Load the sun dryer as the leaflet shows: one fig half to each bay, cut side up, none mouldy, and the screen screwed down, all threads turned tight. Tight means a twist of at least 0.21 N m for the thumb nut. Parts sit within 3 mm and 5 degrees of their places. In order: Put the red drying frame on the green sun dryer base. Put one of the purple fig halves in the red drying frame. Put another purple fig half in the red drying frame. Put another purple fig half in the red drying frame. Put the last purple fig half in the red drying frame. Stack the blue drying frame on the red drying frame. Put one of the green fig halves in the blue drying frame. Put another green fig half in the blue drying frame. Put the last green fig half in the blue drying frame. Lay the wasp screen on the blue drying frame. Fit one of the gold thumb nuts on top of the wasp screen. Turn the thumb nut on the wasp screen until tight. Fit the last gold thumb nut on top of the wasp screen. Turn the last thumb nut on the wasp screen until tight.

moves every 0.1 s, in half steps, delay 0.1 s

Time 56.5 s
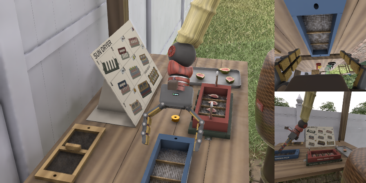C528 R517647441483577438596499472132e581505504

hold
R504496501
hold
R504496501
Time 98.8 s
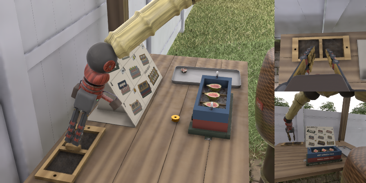C528 R448648464464593511528500596040e561538494

hold
hold
hold
R494518507
R485540510
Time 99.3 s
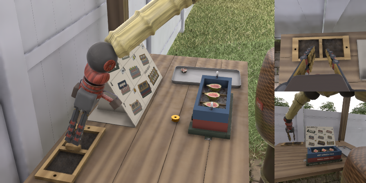C528 R447648464464593511528500596040e561540494

R484552512500502500500
R487542509
R496522505
hold
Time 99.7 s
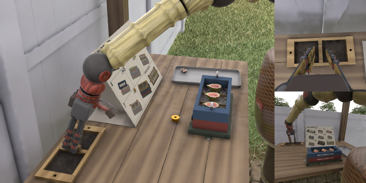C528 R444658466465593511529499596040e558549494

hold
R503496503500500500460
R501498502
hold
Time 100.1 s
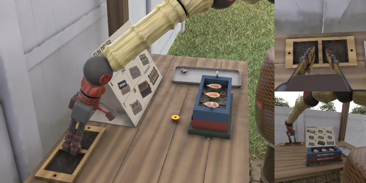C528 R444658466464593511529500596040e558549494

hold
hold
hold
hold
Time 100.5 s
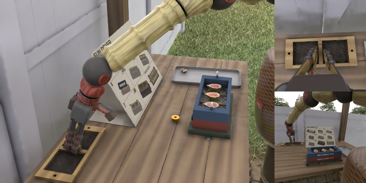C528 R444658466464593511529500596014e558549494

hold
hold
hold
R503472503
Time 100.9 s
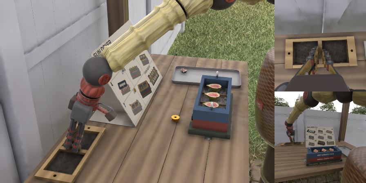C528 R444658466464593511529500596014e558549494

R506448502
R513430499
R532434498
R562442492
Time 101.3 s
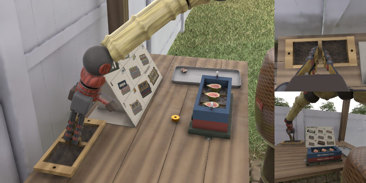C528 R446648466464593511529500596014e561539495

R591448486
R609454482
R615456482
R615458488
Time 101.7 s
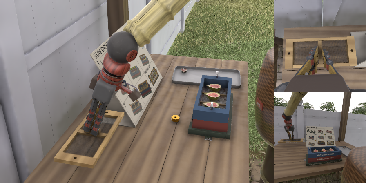C528 R467638462463592511529500596014e573519494

R614458494
R615458505
R616456515
R613456527
